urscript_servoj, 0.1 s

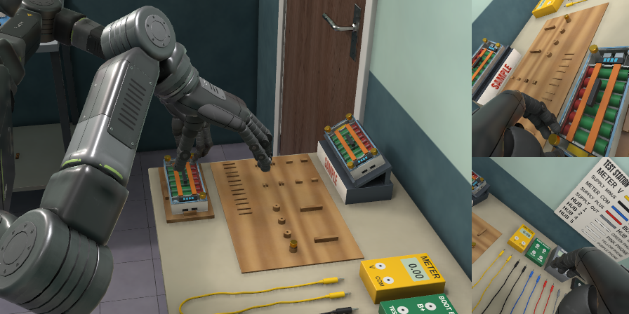R joints 125 56 -75 114 -91 99 -123, 434 -228 358, 0 0 -100, 100 0 0, 96, tips 15 -12 123, 21 106 124, 4 106 125, -13 107 122, -28 104 102. L joints 113 77 -121 113 90 -39 -3, 453 310 51, -1 0 -100, -79 61 1, 18, tips 15 -30 125, 24 -63 125, 7 -64 125, -10 -40 65, -21 -40 58. Torso joints 218. Base. Camera 300 -1028 856, 16 84 -52, 98 -19 0
servoj([2.1839, 0.9799, -1.3121, 1.9926, -1.5908, 1.7269, -2.1412]) # right
rq_move(0) # right
set_thumb([0.015, -0.012, 0.123]) # right
set_index([0.021, 0.106, 0.124]) # right
set_middle([0.004, 0.106, 0.125]) # right
set_ring([-0.013, 0.107, 0.122]) # right
set_little([-0.028, 0.104, 0.102]) # right
servoj([1.9797, 1.3465, -2.1089, 1.9801, 1.5703, -0.6780, -0.0534]) # left
rq_move(206) # left
set_thumb([0.015, -0.030, 0.125]) # left
set_index([0.024, -0.063, 0.125]) # left
set_middle([0.007, -0.064, 0.125]) # left
set_ring([-0.010, -0.040, 0.065]) # left
set_little([-0.021, -0.040, 0.058]) # left
set_torso([0.218])
set_base([0.000, 0.000, 0.0000])

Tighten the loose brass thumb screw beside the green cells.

servoj([2.1858, 0.9793, -1.3111, 1.9919, -1.5900, 1.7284, -2.1414]) # right
servoj([1.8947, 1.3558, -2.0125, 2.0949, 1.1536, -0.7752, 0.5710]) # left
set_little([-0.021, -0.039, 0.059]) # left
set_base([0.000, 0.000, 0.0001])
